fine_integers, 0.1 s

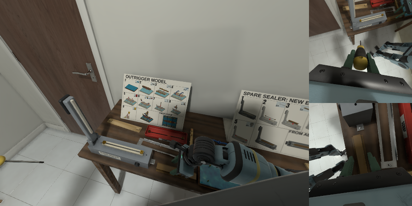R 325 -145 47, 17 37 -91, 91 -42 0, 42. L 316 390 352, 27 -39 -88, -82 -57 0, 33. Base. Head -10 41. Camera 108 -15 642, 74 -14 -66, -18 -98 0
32534,-14536,4729,-24147,-15470,-5165,4204,31555,38960,35230,25212,-13207,6361,3270,0,0,0,-1817,7153

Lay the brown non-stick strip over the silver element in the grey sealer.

32334,-14498,3330,-24225,-15371,-5181,3404,31551,38962,35257,25208,-13203,6373,0,-7,14,0,-1827,7142
